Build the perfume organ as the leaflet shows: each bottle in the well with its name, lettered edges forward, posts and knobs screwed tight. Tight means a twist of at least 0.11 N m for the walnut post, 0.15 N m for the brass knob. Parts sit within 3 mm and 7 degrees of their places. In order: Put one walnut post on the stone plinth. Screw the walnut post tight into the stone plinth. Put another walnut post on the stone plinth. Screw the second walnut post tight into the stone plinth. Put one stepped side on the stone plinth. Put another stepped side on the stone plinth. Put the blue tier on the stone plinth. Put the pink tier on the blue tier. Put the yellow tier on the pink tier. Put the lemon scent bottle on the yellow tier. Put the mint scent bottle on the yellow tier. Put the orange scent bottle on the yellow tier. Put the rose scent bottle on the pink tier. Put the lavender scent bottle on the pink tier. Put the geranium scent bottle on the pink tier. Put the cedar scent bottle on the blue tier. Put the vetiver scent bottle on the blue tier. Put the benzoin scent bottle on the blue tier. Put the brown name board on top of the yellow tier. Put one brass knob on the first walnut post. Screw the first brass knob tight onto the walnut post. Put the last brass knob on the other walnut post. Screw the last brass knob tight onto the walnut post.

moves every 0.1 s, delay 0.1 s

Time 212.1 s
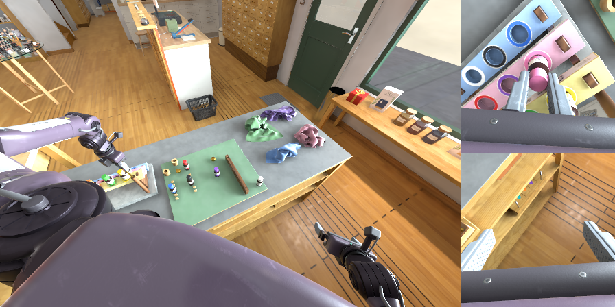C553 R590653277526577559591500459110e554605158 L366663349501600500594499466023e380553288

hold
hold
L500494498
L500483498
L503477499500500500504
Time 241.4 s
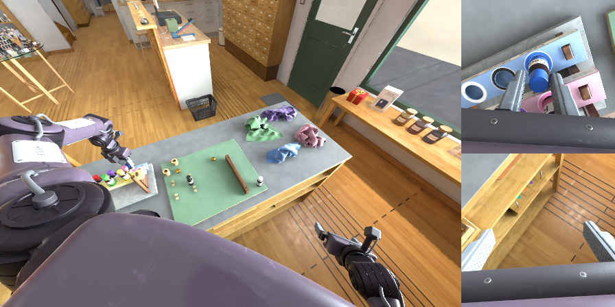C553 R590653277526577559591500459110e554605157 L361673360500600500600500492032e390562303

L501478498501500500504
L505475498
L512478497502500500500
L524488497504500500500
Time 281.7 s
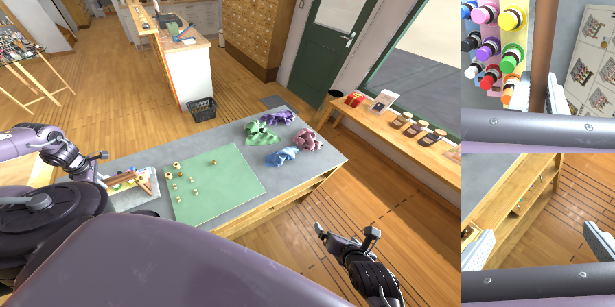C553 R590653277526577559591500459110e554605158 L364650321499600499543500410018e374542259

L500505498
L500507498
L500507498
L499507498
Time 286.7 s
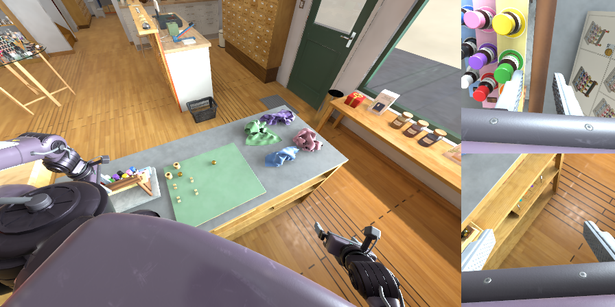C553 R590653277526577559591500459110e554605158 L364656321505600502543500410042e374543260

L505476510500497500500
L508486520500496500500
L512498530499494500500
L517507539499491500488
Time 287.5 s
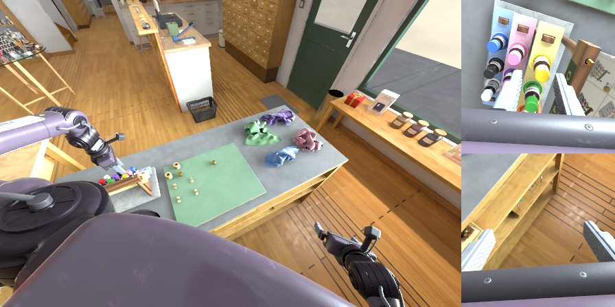C553 R590653277526577559591500459110e554605157 L375652343503600502561500421032e376547275

L538528518500486501500
L538529516499487501500
L539529515499487500500
L539529515500486500500
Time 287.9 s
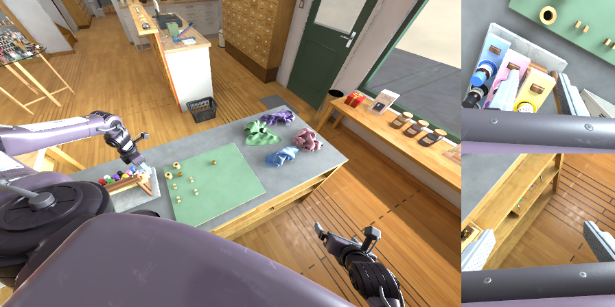C553 R590653277526577559591500459110e554605158 L392664352501600501576500435052e381553290

L539529514500486501500
L539528514500486501500e525517531
L535525513500487500500
L530521511500489500500
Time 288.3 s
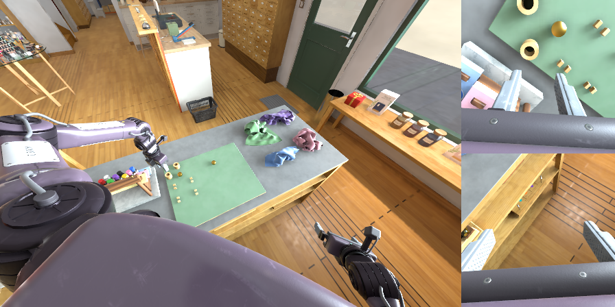C553 R590653277526577559591500459110e554604157 L409678359500600501588500453041e390561304

L523517507500492501500
L516511505500495500500
L509505502500497500500
hold
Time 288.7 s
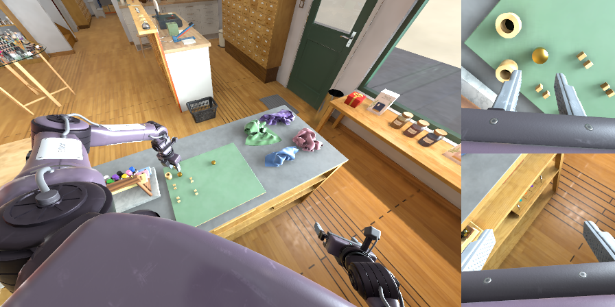C553 R590653277526577559591500459110e553604157 L419686363500600500594500465041e398567311

L501499499
hold
hold
L501504499
L500512501
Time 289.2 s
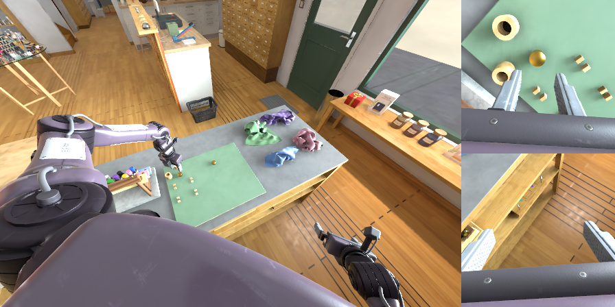C553 R590653277526577559591500459110e554604157 L420687364500600500594500466041e399568312

L500520501
L500525500
L500526499
L500524499
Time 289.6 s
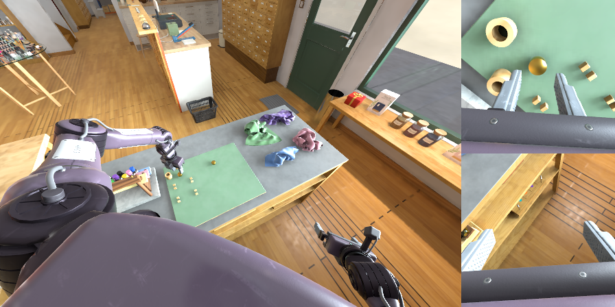C553 R590653277526577559591500459110e553604157 L420696365500600500594500466041e404573314

L501520499
L501514499
L500508499
hold
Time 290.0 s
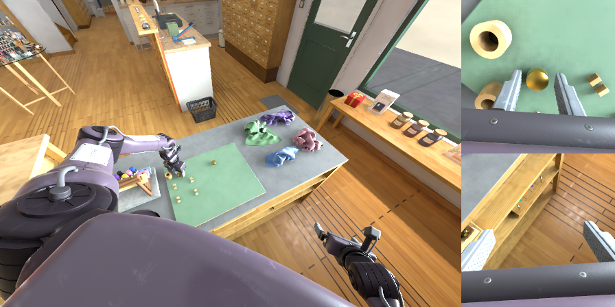C553 R590653277526577559591500459110e553604157 L420705365500600500594500466041e409580315

hold
L501498499500500499460
hold
L500499498
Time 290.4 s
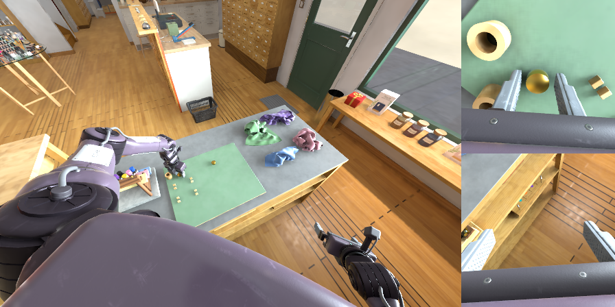C553 R590653277526577559591500459110e553604157 L420706365500600500594500466041e410581315

hold
L500499499
hold
hold
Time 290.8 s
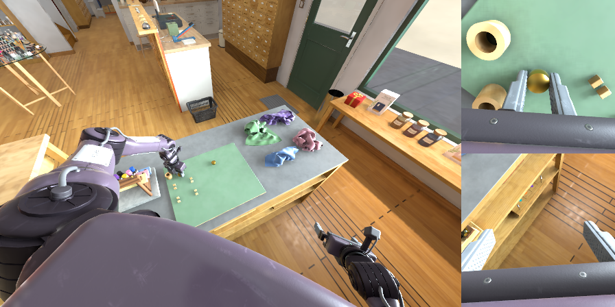C553 R590653277526577559591500459110e553604157 L420706365501600500594499466026e410581315

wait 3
L500499499
L499499499
hold
hold
L500497498
L500488498
L499476498e486481499
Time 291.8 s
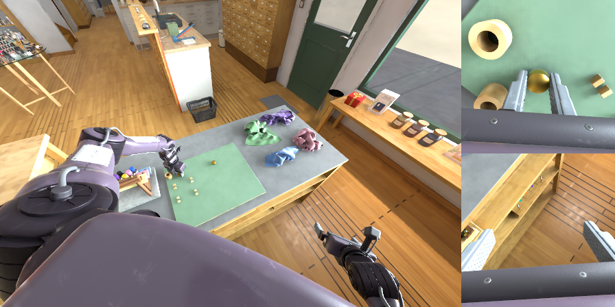C553 R590653277526577559591500459110e553604157 L419705364501600500594499466026e409580314

L493465495500498500500
L486458491500496500500
L479456487500494500500
L473459484500493500500
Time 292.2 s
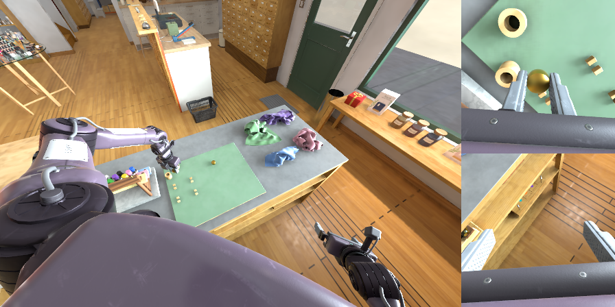C553 R590653277526577559591500459110e553604157 L415689362500600501595500470026e399570311

L470462483500492500500
L469464482500492500500
L468465481499491500500
L468465480499491500500
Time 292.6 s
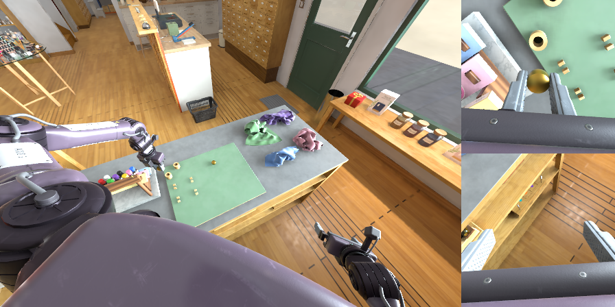C553 R590653277526577559591500459110e554604157 L401673355500600501598500482026e386559299

L467466479500491500500
L466467478500491500500
L465469478500490500500
L465471477500490500500
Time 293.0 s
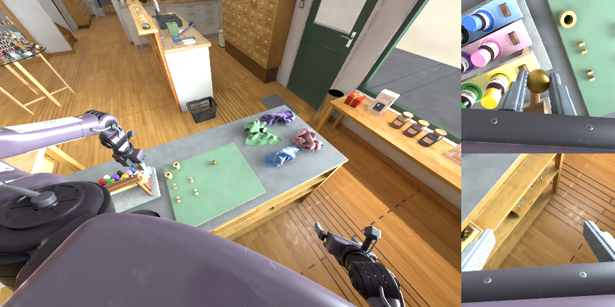C553 R590653277526577559591500459110e554604157 L386658346500600501600500496026e378551285

L465474475500490500500e491490467
L464475473500490500500e493492467
L464478471500490500500
L463481470500489500500
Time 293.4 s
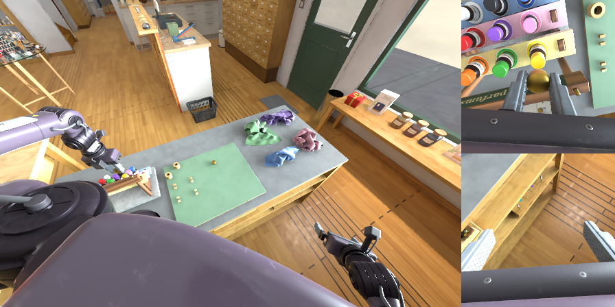C553 R590653277526577559591500459110e554605158 L370647335500600501599500512026e374546270

L462485469499489500500
L462489468499489500500
L462494468500489500500
L464500468500490500500e500500483
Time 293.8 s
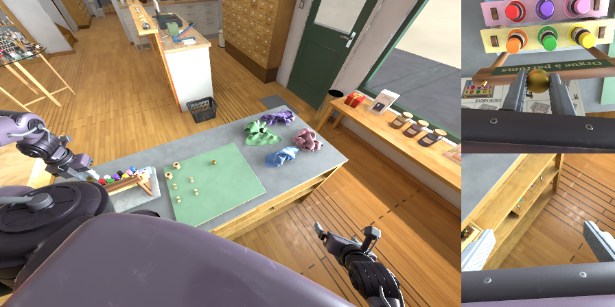C553 R590653277526577559591500459110e554605158 L353641322500600500596500529026e374541259

L469503472500492501500e500502487
L475505477500493501500
L482505482500494501500
L489503489500496500500
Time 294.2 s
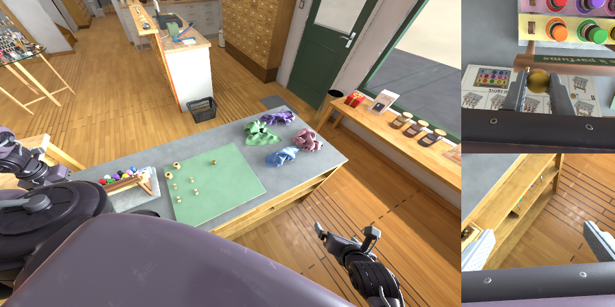C553 R590653277526577559591500459110e554605158 L340644310500600500591500541026e374541253

L495501495
hold
hold
L501498499
L501499499
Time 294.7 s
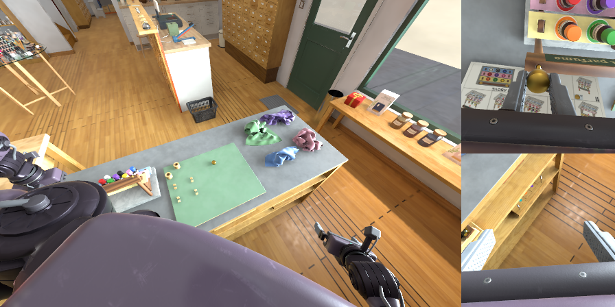C553 R590653277526577559591500459110e554605158 L338645308500600500590500543026e374541253

L501501499
L501503500
L501503501501500500500
L501503500
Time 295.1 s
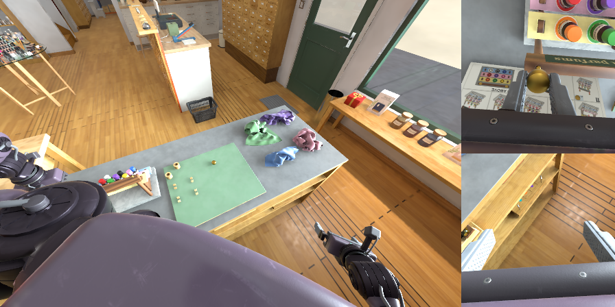C553 R590653277526577559591500459110e554605158 L338646309500600500590500543026e374541253

L501504499
L501504499
L501503500
L501503499
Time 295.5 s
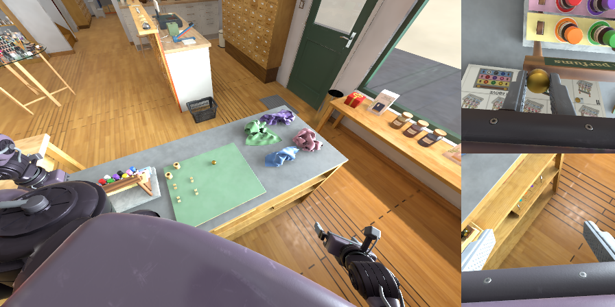C553 R590653277526577559591500459110e554605158 L338648309500600501590499543026e374542253

L501504499
L501504499
L501504499
L501503499
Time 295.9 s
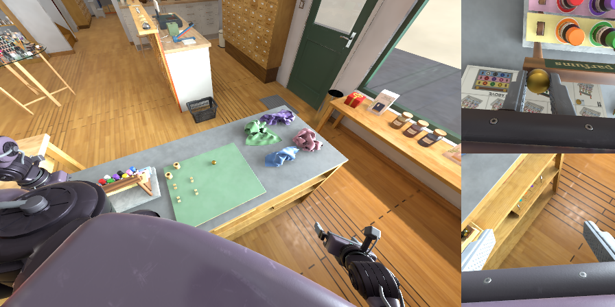C553 R590653277526577559591500459110e554605158 L338650309500600501590499543026e374543254

L501501500
hold
hold
L500501499500521500500
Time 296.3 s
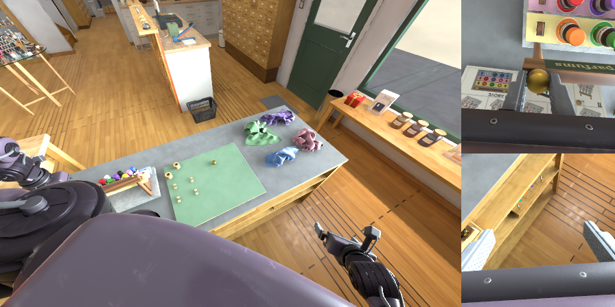C553 R590653277526577559591500459110e554605158 L338651309500600501590499543026e373543255

L501501499500543501500
L501501499500550501500
L501501499500551501500
L501501500501551501500
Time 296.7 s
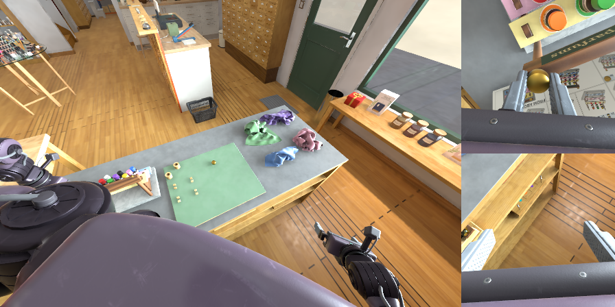C553 R590653277526577559591500459110e554605158 L338651309501600500599500484026e374539258

L501501500501551501500e502491508
L501501499500551501500
L501501499500551501500
L501501499501551501500
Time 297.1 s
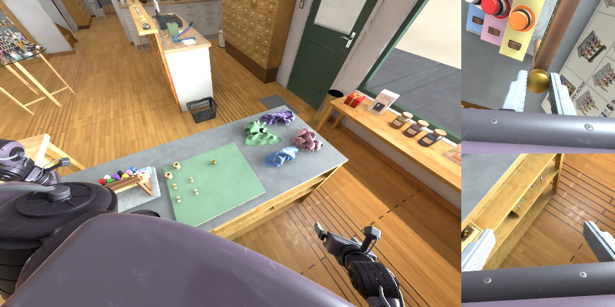C553 R590653277526577559591500459110e554605158 L338651309500600500559500420026e375535262

L501501499501551501500
L502501499501551501500
L502501499501551500500e503494509
L502501499500551500500
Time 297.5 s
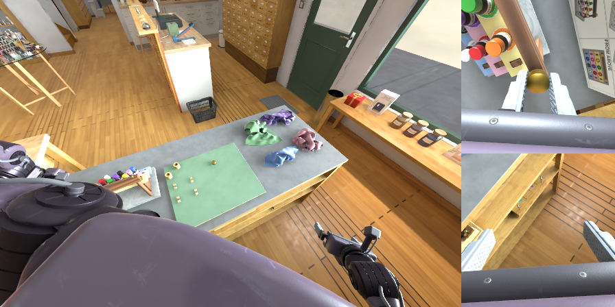C553 R590653277526577559591500459110e554605158 L338651309500600501486501401026e377530266

L502501499501551500500
L501501499501551500500
L502501499500551500500
L502501498501551500500
